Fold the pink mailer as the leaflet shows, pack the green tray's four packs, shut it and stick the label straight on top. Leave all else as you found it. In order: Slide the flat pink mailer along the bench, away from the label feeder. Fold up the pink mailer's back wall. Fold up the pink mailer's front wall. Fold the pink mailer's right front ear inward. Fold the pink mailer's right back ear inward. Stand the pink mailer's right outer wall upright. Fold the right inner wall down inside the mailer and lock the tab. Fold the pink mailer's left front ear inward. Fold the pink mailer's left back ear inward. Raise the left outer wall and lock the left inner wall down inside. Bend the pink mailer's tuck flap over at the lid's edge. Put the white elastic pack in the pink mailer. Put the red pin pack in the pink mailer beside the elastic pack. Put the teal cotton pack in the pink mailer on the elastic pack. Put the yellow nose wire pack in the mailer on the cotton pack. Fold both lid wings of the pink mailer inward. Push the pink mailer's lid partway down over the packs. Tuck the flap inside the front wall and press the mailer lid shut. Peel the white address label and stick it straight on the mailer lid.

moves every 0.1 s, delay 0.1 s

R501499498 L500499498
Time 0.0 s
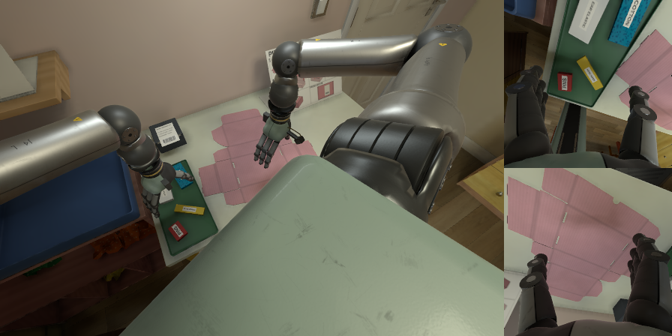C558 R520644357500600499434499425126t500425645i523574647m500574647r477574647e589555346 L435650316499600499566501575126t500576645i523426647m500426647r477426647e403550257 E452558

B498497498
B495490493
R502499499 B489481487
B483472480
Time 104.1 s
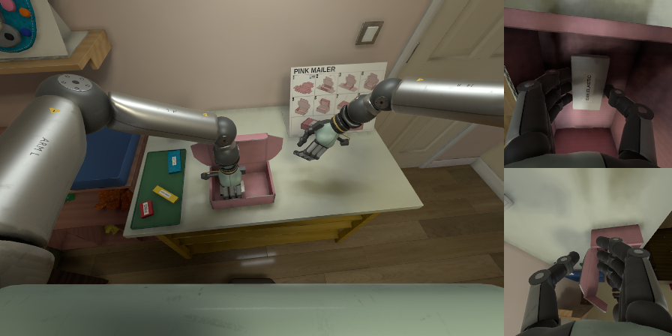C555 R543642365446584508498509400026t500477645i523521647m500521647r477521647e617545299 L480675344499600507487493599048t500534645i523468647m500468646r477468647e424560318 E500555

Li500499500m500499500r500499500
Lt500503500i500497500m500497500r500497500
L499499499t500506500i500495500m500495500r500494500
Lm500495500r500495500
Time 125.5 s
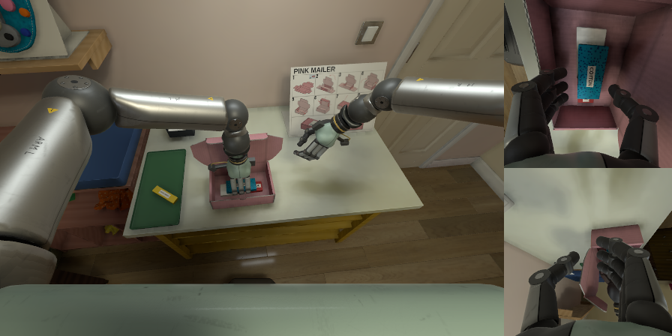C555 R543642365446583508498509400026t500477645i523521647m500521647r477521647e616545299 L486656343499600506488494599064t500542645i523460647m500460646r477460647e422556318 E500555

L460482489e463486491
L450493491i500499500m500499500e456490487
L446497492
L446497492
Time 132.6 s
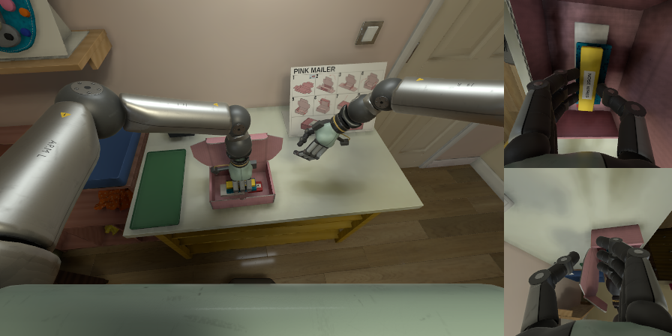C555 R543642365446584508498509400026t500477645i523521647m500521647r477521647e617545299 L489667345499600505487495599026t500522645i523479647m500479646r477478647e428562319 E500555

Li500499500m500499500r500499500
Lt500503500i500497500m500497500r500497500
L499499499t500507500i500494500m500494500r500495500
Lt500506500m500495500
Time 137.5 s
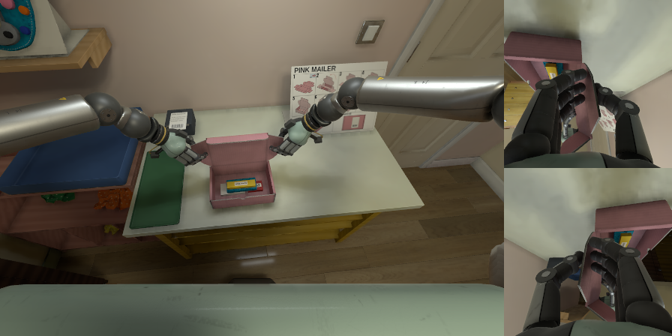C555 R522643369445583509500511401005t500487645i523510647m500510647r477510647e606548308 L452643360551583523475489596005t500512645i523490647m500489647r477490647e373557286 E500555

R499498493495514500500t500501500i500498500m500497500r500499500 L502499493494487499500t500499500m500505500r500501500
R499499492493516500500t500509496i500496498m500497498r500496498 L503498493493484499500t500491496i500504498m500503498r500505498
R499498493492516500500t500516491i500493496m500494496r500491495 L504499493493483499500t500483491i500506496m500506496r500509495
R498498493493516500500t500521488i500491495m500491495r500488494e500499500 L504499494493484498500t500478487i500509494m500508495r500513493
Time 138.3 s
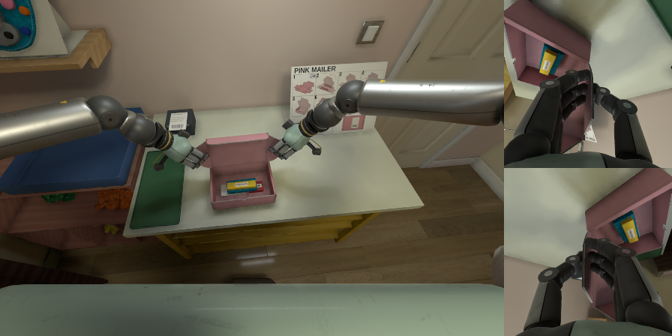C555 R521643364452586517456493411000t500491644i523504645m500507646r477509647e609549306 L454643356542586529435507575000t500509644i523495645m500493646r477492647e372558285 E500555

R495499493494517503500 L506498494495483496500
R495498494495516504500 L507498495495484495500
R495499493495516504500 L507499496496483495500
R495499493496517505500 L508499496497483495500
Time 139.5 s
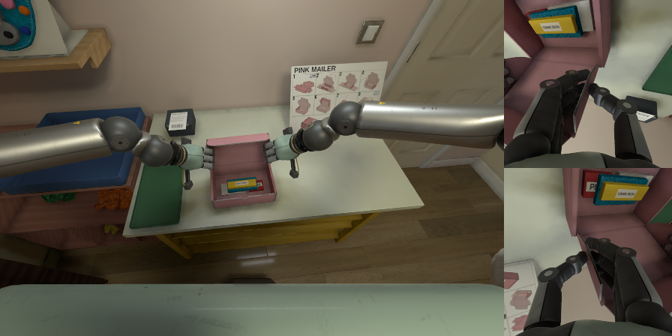C555 R515642359458581540411470466000t500492644i523505646m500507646r477508647e612557303 L461642352531581550405529511000t500508644i523495646m500493646r477492647e372563285 E500555

R496504491510511504500 L507503492510489498500
R498506489513506504500 L506505490514494499500
R500507488515502503500 L505506489516499500500
R500507488515500502500t500517492i500490495r500487494 L503506489515500501500e493525480
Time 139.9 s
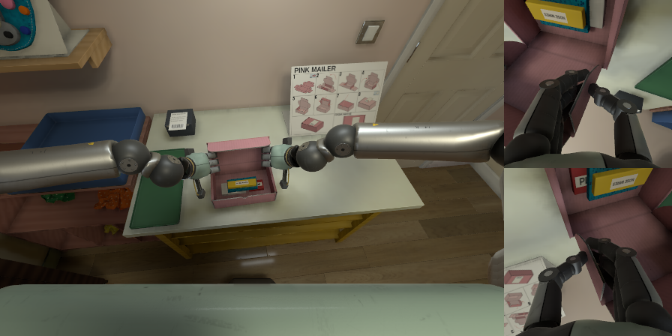C555 R513644355461570559408468476000t500492643i523506646m500507646r477508647e615565300 L464644349524570567405532500000t500508644i523493647m500493646r477493647e372571282 E500555

R500507490514499501500 L501506491513500502500t500482491i500512495e498528483
R501507491513499501500 L501506492512500502500e503529488
R500508492513499501500e502528488 L501506493513501502500e507531492
R501509492514498501500e499534488 L499508493515501502500e513534495
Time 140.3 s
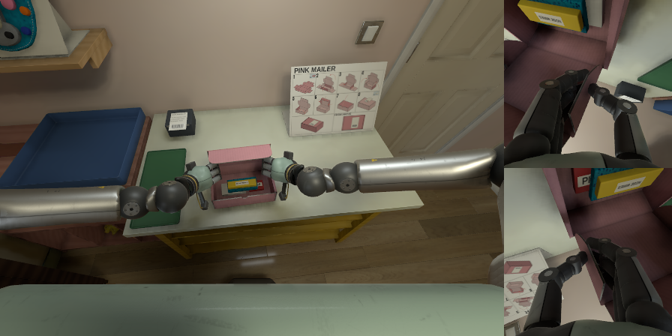C555 R514647352459557571409471471000t500492643i523506646m500507646r477507647e617575295 L464647346522558579404529505000t500508644i523493647m500493646r477493647e372584276 E500555

R502510491515498501500 L499510493516501502500
R502512491518498501500 L499511492518501503500
R502513491519498500500e486541489 L499512492519501504500
R502514491520498500500e486543484 L499513492519501504500e520536489
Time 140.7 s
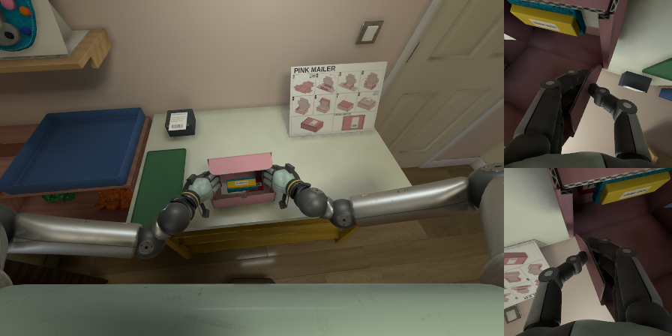C555 R514650350456539581410476463000t500492643i523506646m500507646r477508647e614590291 L464651343522539589404524513000t500508644i523494647m500493646r477492647e379598275 E500555

R502513492519499500500e486538485 L500512492518501504500e517532484
R502508494512499500500 L500507494512500502500t500483492i500511495r500516492
R501503496505500500500 L500502497505500501500
R500500498502500500500
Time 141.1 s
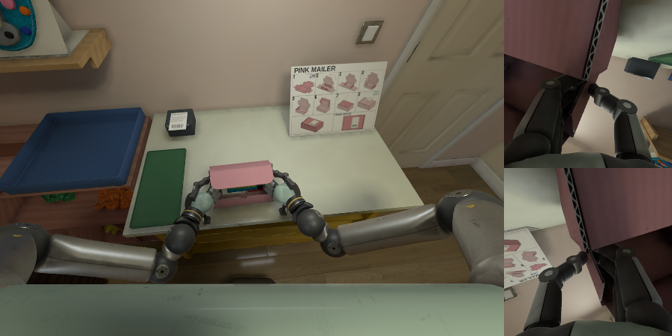C555 R515654348455522587411483458000t500492643i523506646m500507646r477508647e610600287 L464654341521521595403517518000t500508644i523494647m500493646r477492647e384607271 E500555

Rt500515493i500489495m500490496r500485493
hold
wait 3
L499499500
hold
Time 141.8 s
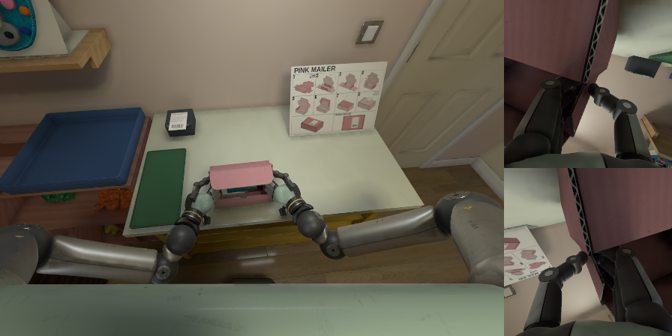C555 R515654347455521587411484458000t500492644i523506646m500507646r477508647e610600287 L464654341521521595403516518000t500508644i523494647m500493646r477492647e384606270 E500555

hold
hold
R501500500501499499500t500508497i500495498m500495498r500492497
R502500500501497498500t500499500i500499500m500499500r500499500
R502500500501497498500i500501500m500501500r500501500
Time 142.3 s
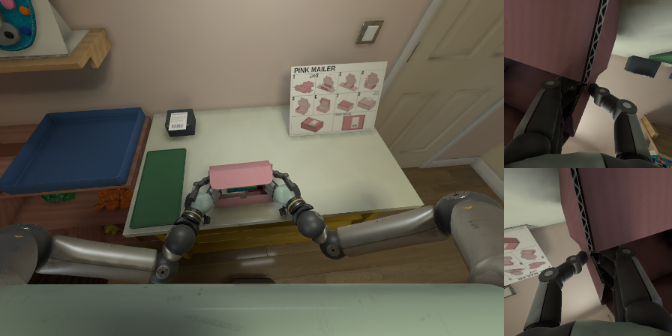C555 R515654347454521586411485457000t500492644i523506646m500508647r477509648e611599287 L464654341521521595403516518000t500508644i523494647m500493646r477492647e384606270 E500555

R501500500501497498500
R501500500501497497500t500499499i500501499m500501499r500500499 Lr500517491
R502500500500497497500i500501499r500501499
R502500499500497497500t500494500i500505499m500505499r500505499
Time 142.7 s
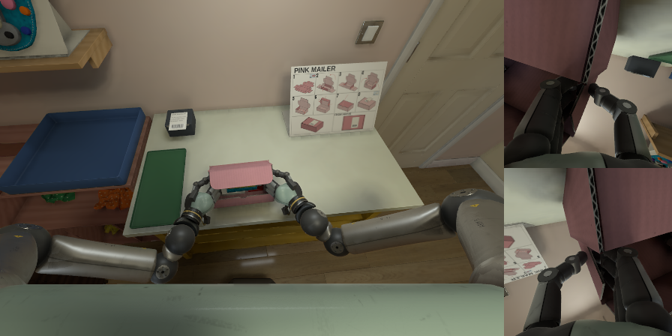C555 R515654348451522584413489452002t500490644i523508646m500509647r477510647e613597287 L464654341521521595403516518000t500508644i523494647m500493646r477492647e384606270 E500555

R502499497501496498500t500496501i500504500m500503500r500503499e507495497
R504497484501493500500t500494501i500507500m500506500r500505500
R505495469500489502500t500496501i500504501m500503501r500502500e523493478
R506494463499488503500t500493501i500506501m500505500r500505500
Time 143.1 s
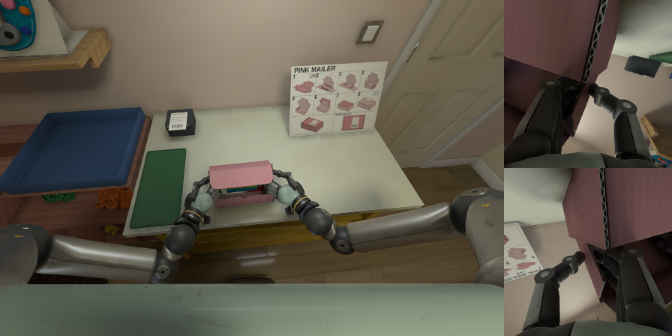C555 R516654345446523581416491447009t500486644i523513646m500513646r477514647e616595285 L464654341521521595403516518000t500508644i523494647m500493646r477492647e384606270 E500555

R508494466499486503500t500497501i500502501m500502500r500502500e525485479
R514494481500480502500t500495500i500504500m500504500r500504500e527472484
R520495497500474500500t500498500i500502500m500502500r500501500e526465485 Lt500484492
R524495505500471498500t500496500i500504500m500504500r500503500
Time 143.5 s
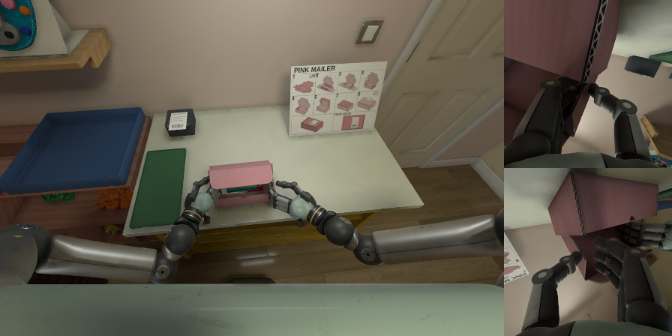C555 R521651332425521563434488426020t500480645i523518646m500518646r477518647e630583274 L464654342521521595403516518000t500508644i523494647m500493646r477492647e384606271 E500555

R524493508498471496500t500498500i500502500m500502500r500502500
R517488515496474489500t500497500i500503500m500503500r500503500
R510484523496479481500
R503481528497484476500t500497500i500503500m500503500r500503500
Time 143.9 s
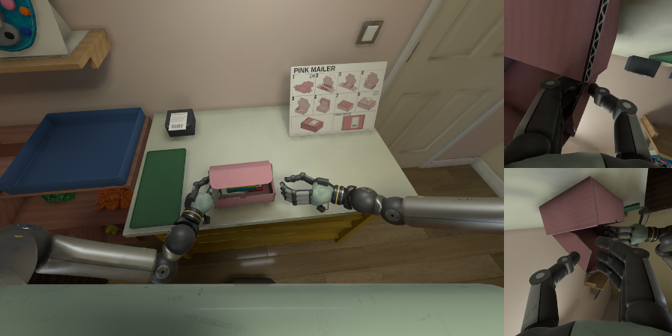C555 R529648336410532528467491406026t500478645i523521647m500521646r477521647e633568277 L464654342521521595403516518000t500508644i523494647m500493646r477492647e383606270 E500555

R499480530497487473500t500498500i500501500m500502500r500502500e484457535 Lt500484493r500518490
R497479530497488471500t500498500i500502500m500502500r500502500
R496479529497489471500t500498500
R492480527497489471500t500498500i500502500m500502500r500502500
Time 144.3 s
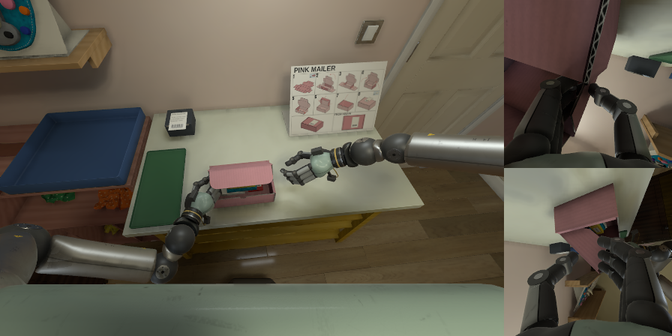C555 R530641348426567509485497401030t500475645i523523647m500523647r477523647e624549293 L464654341521522595403516518000t500508644i523494647m500493646r477492647e383606270 E500555

R487483523497489471500
R479485518498489471500t500498500i500502500m500502500r500502500
R472488513498488471500e418461541
R468491509498488470500t500497500i500503500m500502500r500502500e407471536
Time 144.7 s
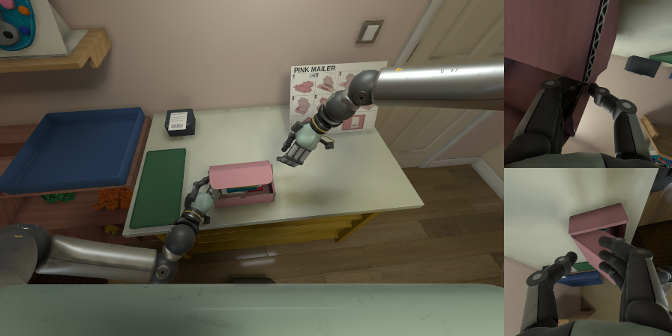C555 R525636356460592497500497400034t500473645i523525647m500525647r477525647e596531311 L464654341521522595403516518000t500508644i523494647m500493646r477492647e384606270 E500555

R464494505498489472500t500498500i500501500e405489528
R456497498498492478500t500498500i500502500m500502500r500502500e412500518
R452501492499494485500
R460505489500497492500
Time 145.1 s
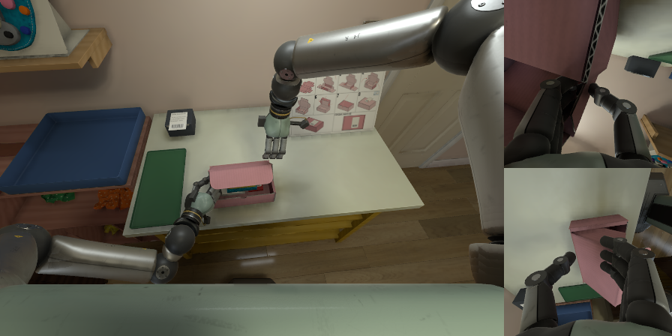C555 R510634357497600491512491401038t500471645i523527647m500527647r477527647e560529318 L464654341521521595403516518000t500508644i523494647m500493646r477492647e384606270 E500555

R472507488
R487504492
hold
hold
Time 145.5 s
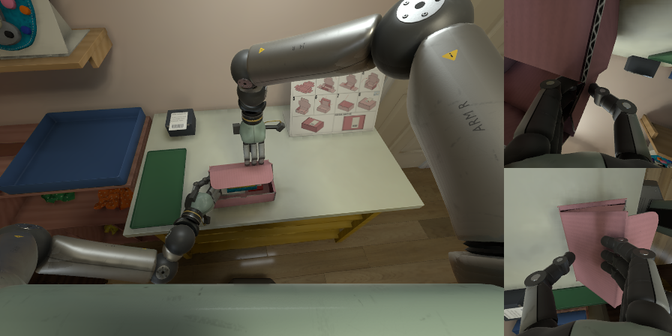C555 R500637354502600491514491401039t500471645i523528647m500528647r477528647e553531319 L464654341521521595403516518000t500508644i523494647m500493646r477492647e385606270 E500555

hold
hold
L500499499501501501500t500492497i500505498m500505498r500510495
L500499499501502502500t500501500i500501500m500501500r500501500e495499495
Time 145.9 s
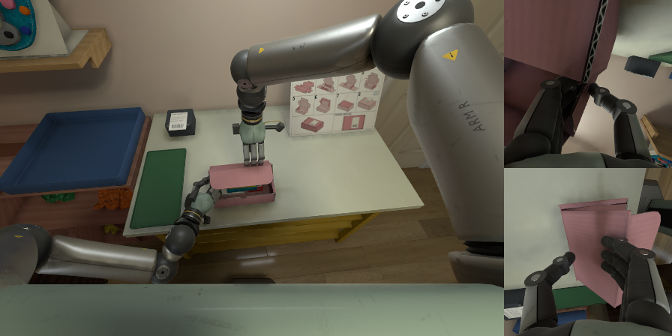C555 R500637354501600491514491401039t500471645i523528647m500528647r477528647e553531319 L464654341521521595403516518000t500508644i523494647m500493646r477492647e384606270 E500555

L499499499501503502500i500499500m500499500r500499500e493498492
L499500498500503503500
L500500499500503503500t500501500i500498500m500499499r500500499
L500500499501503503500m500499499r500500499
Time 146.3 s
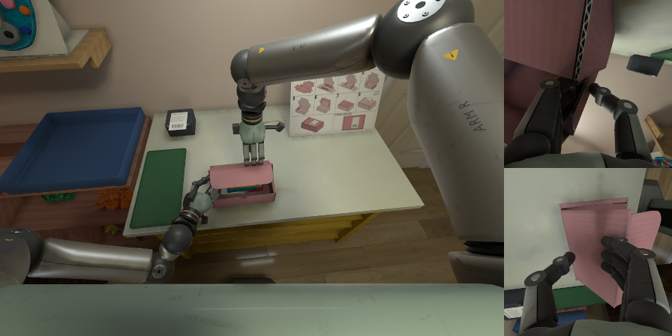C555 R500637354501600491514491401039t500471645i523528647m500528647r477528647e553531319 L463654341524522594403512522001t500510644i523493647m500491647r477489648e381605268 E500555

L500500499501503503500t500505500i500495500m500495500r500496499
L500499496500503502500t500503500i500497500m500498500r500498499
L501496482500507500500t500505500i500495500m500496500r500496500
L503494468500510498500t500502500i500498500m500499500r500499500
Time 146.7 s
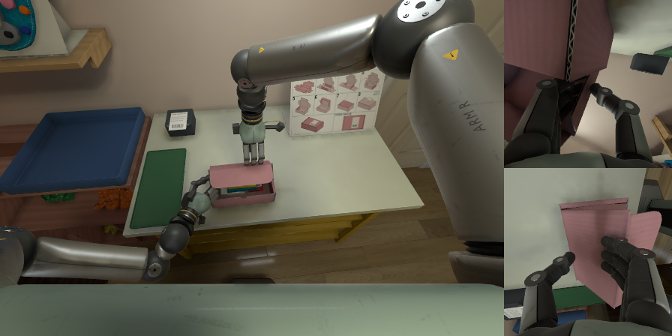C555 R500637354501600491514491401039t500471645i523528647m500528647r477528647e553531319 L463654340529522593404509527008t500513645i523489647m500488646r477487647e378602266 E500555

L504494461500511496500t500505500i500495500m500496500r500496500
L503493462499510493500t500503500i500498499m500498500r500499499
R501501497 L497490468495503485500t500505500i500495499m500495500r500496499
R501503495501500500500 L491488473490496476500t500502500i500498500m500498500r500499500
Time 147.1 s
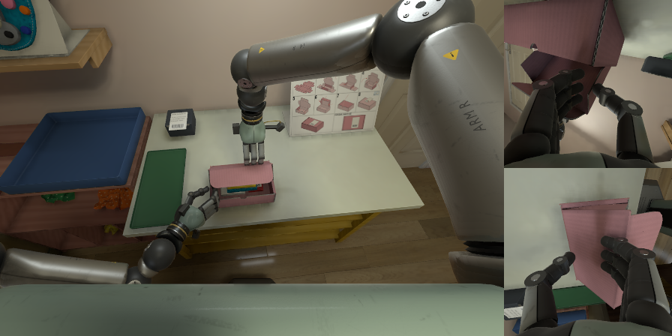C555 R500636354501600491514491401039t500471645i523528647m500528647r477528647e553531319 L464651324543521588410518540015t500517645i523485646m500485646r477485646e371596259 E500555

R502504494502501500500 L491487477489493472500t500504500i500496500m500496500r500496500
R502503494502501501500 L495486480488493472500t500502500m500498500e495496490
R502504494502500501500r500501500 L502486486488493472500t500502500i500497500m500498500r500497500
R502505494503500500500 L509486492488493472500t500502500m500498500e502507491
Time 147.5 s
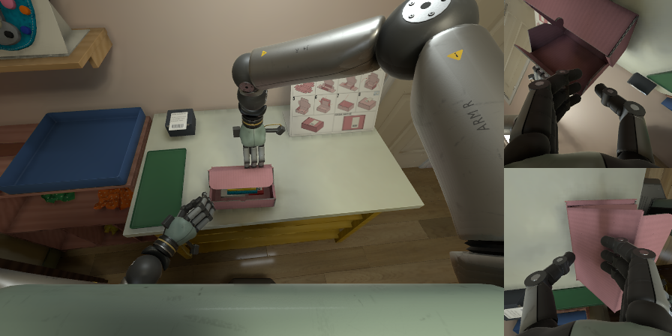C555 R500638352501600493513493401039t500471645i523528647m500528647r477527647e556531319 L461646315543519588423559524022t500520645i523481646m500481646r477481646e369595254 E500555

R502505493503500500500 L515487495488493472500e505512492
R502504493 L517487497488493472500i500499500r500499500e510515498
R502503495501500500500 L518487498488493472500e511516497
R501501497501500500500 L520487498488493472500t500501500i500499500m500499500r500499500e512518494
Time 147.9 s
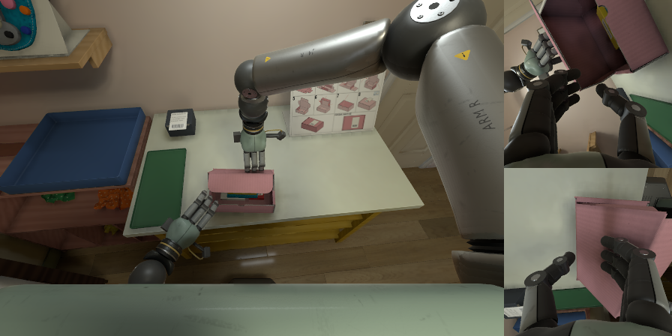C555 R500640350500600496513496401039t500471645i523528647m500528647r477528647e558532319 L467640313540517590454589503025t500522645i523480646m500480646r477480646e372601251 E500555

L522487501488493473500e514521493
L524487507490494476500e518523496
Rr500501500 L527490516494496485500
L526494522498498495500
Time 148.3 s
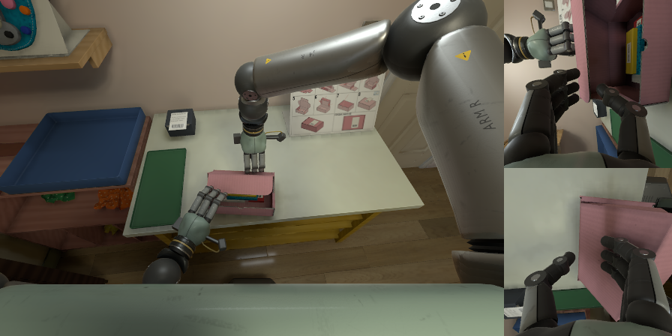C555 R500640350501600497513497401039t500471645i523528647m500528647r477528647e558531319 L477635316538517591491598485026t500523645i523479646m500479646r477479646e380611250 E500555

R501500500 L517496516
L506498505
hold
L500499498500501500500
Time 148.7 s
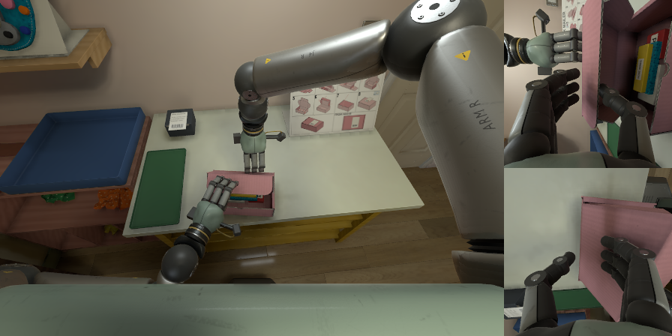C555 R500641349500600497513497401039t500471645i523528647m500528647r477528647e557531319 L482634321537517591493598484026t500523645i523479646m500479646r477479646e383614252 E500555

hold
hold
hold
hold
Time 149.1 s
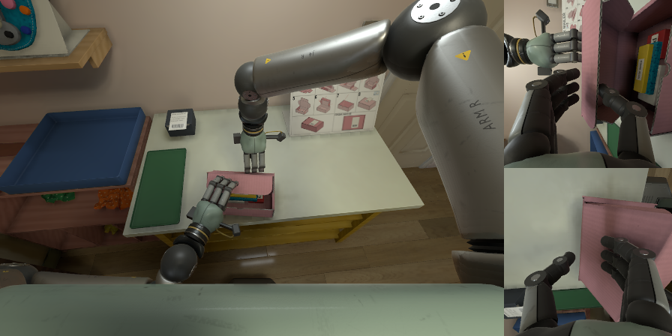C555 R500640350500600497513497401039t500471645i523528647m500528647r477528647e558532319 L482634321538517591493598484026t500523645i523479646m500479646r477479646e383613253 E500555

L501500498
R502500499 L502500498
hold
hold
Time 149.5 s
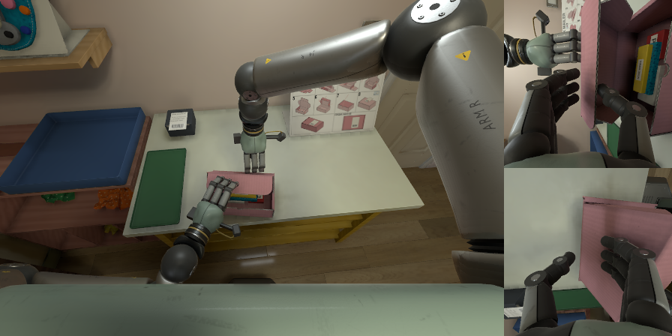C555 R500641350501600497513497401039t500471645i523528647m500528647r477528647e558532319 L482634321538517591493598484026t500523645i523479646m500479646r477479646e383613253 E500555

hold
L501500500505504499500
L501501500510508497500t500497499i500502500m500502500r500502500
L500503500512509497500t500499500i500501500m500501500r500501500
L500503499512510497500t500496500i500504500m500504500r500504500
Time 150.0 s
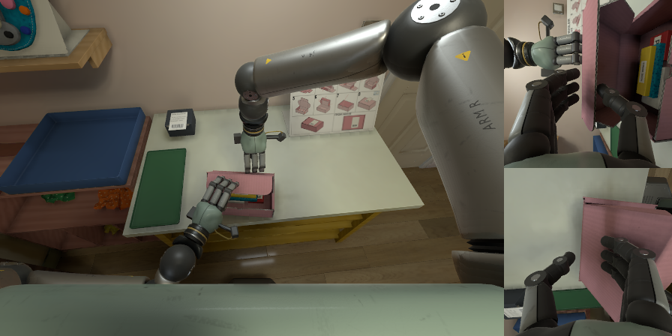C555 R500641350501600497513497401039t500471645i523528647m500528647r477528647e558532319 L482634322545508589495600494025t500522644i523480646m500479646r477480646e379610253 E500555

L500502499512510497500i500505500m500505500r500505500
L500501500511509497500t500496500
L501501500507506498500t500496500i500504500m500505500r500504500
Lt500499500i500501500m500501500r500501500
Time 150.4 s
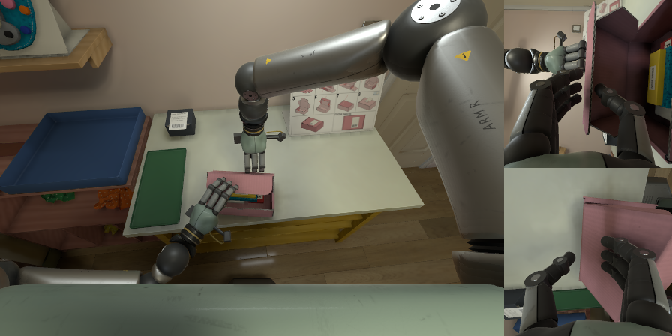C555 R500641350501600497513497401039t500471645i523528647m500528647r477528647e558532319 L482635321556491582500599511017t500518644i523484646m500484646r477484646e377607254 E500555

L502499499t500495498i500503499m500503499r500503499
Lt500500501i500501500m500501500r500501500
Lt500497500i500504500m500504500r500504500
Lt500497501
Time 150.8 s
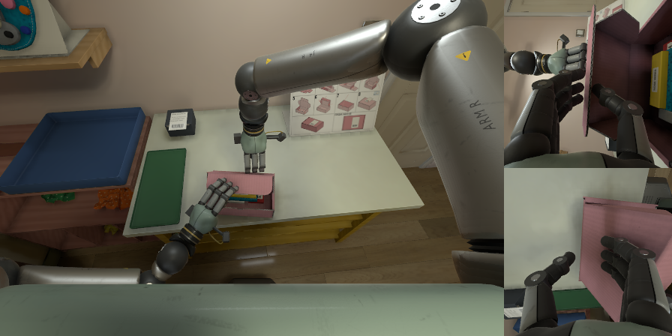C555 R500641350501600497513497401039t500471645i523528647m500528647r477528647e558532319 L483635321557490581500599512011t500515644i523487646m500486646r477486646e377607255 E500555

Lt500499500i500501500m500501500r500501500
Rr500500499 Lt500493498i500503499m500503499r500503499
Rr500499500 Lt500498500i500501500m500501500r500501500
Rr500500501 Lt500497499i500501500m500502500r500501500
